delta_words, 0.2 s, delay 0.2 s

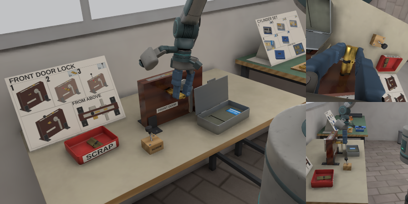R 62 434 932, -16 98 -12, -83 -20 -53, 32. Camera 1379, -3 44 90, 100 7 0

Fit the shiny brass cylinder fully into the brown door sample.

R left 16 up 1 away 25 tipaway 0 close 31
